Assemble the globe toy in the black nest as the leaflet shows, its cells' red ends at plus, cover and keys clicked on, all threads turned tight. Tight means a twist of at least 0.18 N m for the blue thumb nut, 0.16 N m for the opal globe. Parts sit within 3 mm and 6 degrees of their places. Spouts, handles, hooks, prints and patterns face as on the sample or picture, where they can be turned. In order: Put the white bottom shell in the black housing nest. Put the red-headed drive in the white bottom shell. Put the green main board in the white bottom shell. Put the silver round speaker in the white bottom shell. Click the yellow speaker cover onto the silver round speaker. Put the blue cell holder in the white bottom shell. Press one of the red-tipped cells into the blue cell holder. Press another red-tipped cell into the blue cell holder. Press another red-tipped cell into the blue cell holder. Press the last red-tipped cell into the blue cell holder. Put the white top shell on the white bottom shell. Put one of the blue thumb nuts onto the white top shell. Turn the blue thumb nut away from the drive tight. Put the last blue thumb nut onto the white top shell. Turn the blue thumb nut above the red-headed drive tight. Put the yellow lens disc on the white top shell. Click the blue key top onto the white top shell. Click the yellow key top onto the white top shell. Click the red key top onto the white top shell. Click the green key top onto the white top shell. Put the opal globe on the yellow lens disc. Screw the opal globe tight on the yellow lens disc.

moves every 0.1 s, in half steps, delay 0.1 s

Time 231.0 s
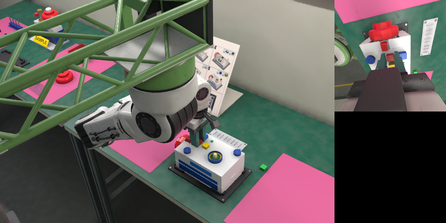C540 R507738493500600500567500575024e432685459

R506464499500502500510
R525456494500520500500e512476536
R553456489500544500500
R580464484500568500500
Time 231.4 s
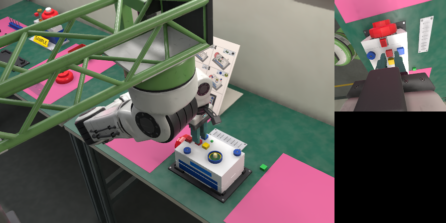C540 R509732493500600500571500571029e433683462

R602476480500586500500
R614490478498594500500e592470585
R614502478500594500500e601468578
R614516476500594500500
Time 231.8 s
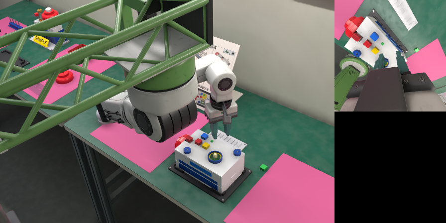C540 R532727488499600500599501513034e453675483

R614526476500594500500
R610534477500592500500
R600538480500584498500
R571546486500560498500e571498512
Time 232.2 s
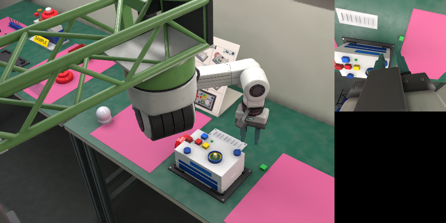C540 R552732484499600500589501455034e470673490

R539556491500534498500
R514574498
R504590499500504500500
R500580500
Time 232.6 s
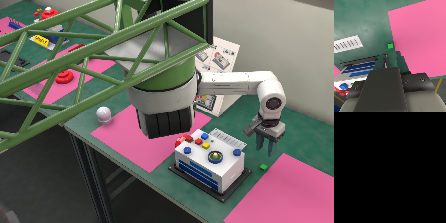C540 R563746482500600500572500430034e482677489

R498560500
R498532500e501510494
hold
hold
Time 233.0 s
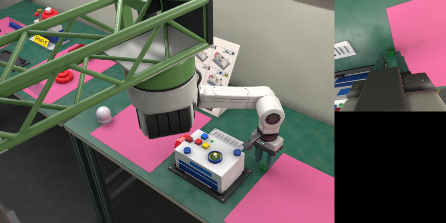C540 R562757482499600500571501430034e482680487

R500498500
hold
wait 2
R500506500
R500516500500498498500
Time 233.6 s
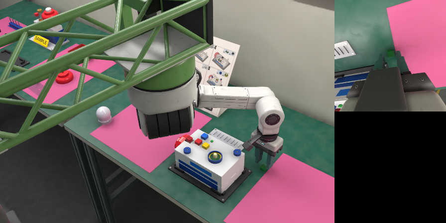C540 R562757482499600500572501430034e482680487

R500524498
R500524498
R500516500
hold
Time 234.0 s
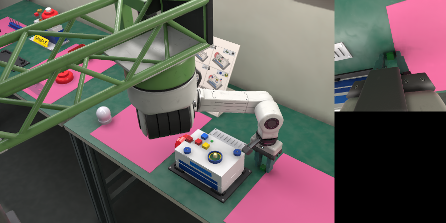C540 R562762482500600500572500431034e482683485

hold
R500500500500500500474
hold
hold
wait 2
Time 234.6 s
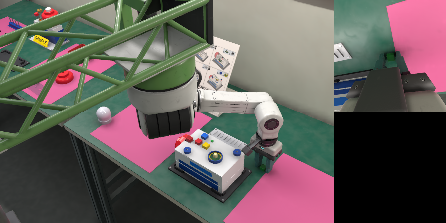C540 R562762482500600500572500431023e482683485

hold
hold
hold
R500480498
R500456498
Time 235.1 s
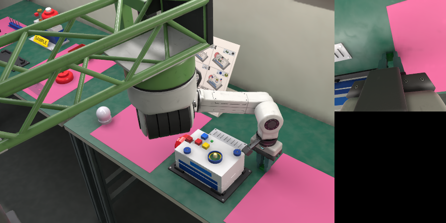C540 R562762482500600500572500431019e482683485

R500426500e494466523
R498404502e495456527
R498398500e494456525
R496408501500496500500e493462519
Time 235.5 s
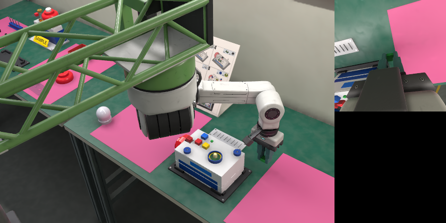C540 R562746482500600500572500431019e480675490

R482426503500480500500e482472513
R463440511500462502500
R440456517498440500500
R423470522498420500500
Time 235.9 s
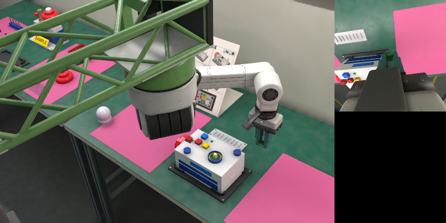C540 R559732483500600501581500442019e476671492

R415484523500410500500
R415492523500410502500e418522460
R415500523500410500500e421522455
R415506523500410500500
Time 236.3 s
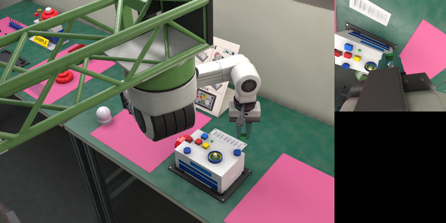C540 R540727488500600500600500506019e455676483

R415514523500410500500
R419520522500414500500
R436530515500432502500e456528445
R457534510500456502500
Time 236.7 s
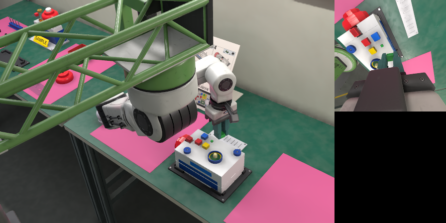C540 R522731493501600500577499564019e442684470

R479524506500478500500
hold
hold
hold
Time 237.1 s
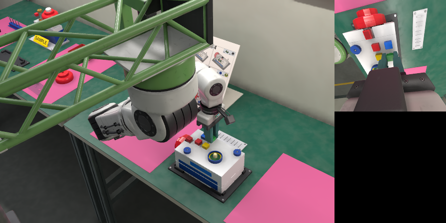C540 R518735494500600500567499575019e440685467

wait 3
R500502502
R500506502
R500512502498500502500
R500514500
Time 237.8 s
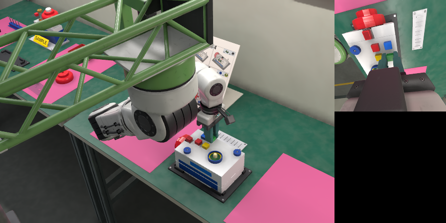C540 R518736494500600500567500574019e441686467

R500510500500500500500
hold
hold
R500512500
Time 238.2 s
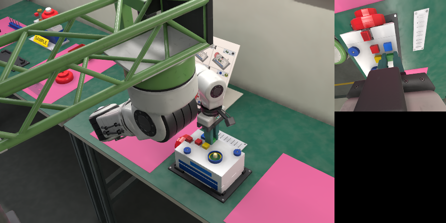C540 R518737494500600500567500574019e441686466

R500522500
R500522500
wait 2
R500512500
R500504500500500500510
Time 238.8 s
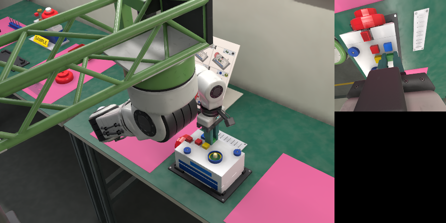C540 R518738494500600500567500574019e441686466

R500502500500500500505
hold
R500500500
hold
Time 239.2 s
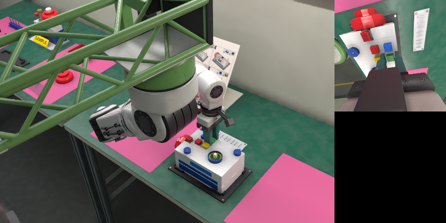C540 R518738494500600500567500574029e441687466

hold
hold
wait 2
R500486500
R498470502500500500540
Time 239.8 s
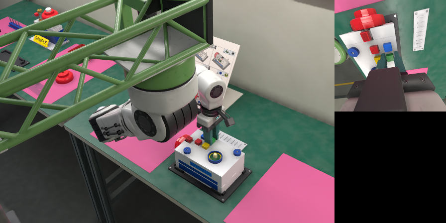C540 R518738494500600500567500574024e441686466

R486462513500504500540
R468466526500510500540e475468510
R443474545500518498540e460460501
R425484558498522498540e452460492
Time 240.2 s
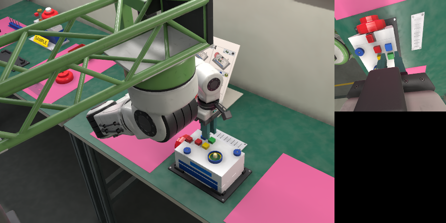C540 R515731497500600500569500572025e438683468

R420496563498524498540e455466488
R425508560500524498532e463472486
R439514547500518500500
R457512532500512500500
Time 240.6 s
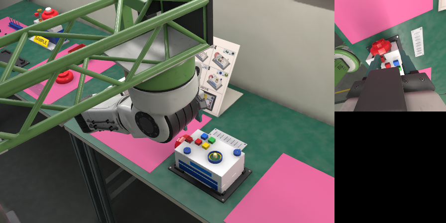C540 R500730509501600499580500560061e429675466

R480508516
hold
R500500500
hold
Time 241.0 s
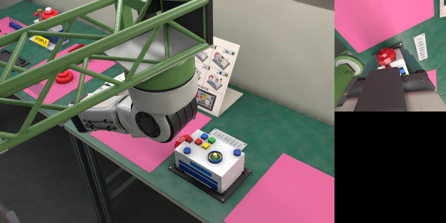C540 R494732514501600499583500555075e427674464

hold
B499501500
B497505500
B495511500
B492517500
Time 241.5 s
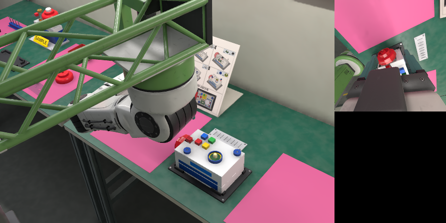C540 R493732514501600499583500555075e425674466

B489522500
B486527500
B484531500
B483534499
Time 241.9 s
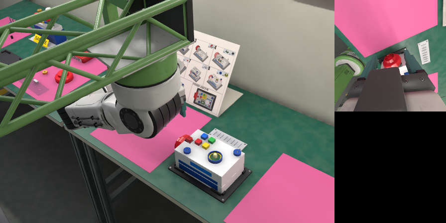C540 R482732519501600499583500555075e413674471

B482536499
B480538500
B480539500
B480539500
